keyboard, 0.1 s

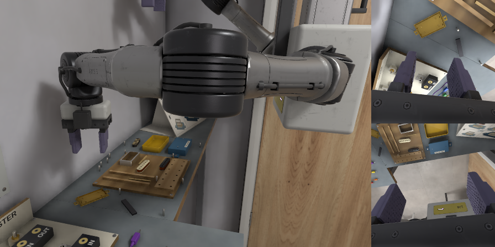R -101 -106 862, 0 100 0, 22 0 98, 94. L -214 235 537, -1 100 0, 100 1 10, 49. Base. Camera 381, 1 31 95, 100 -3 0

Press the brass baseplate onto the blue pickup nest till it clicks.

L> a2 f2 w1 e8
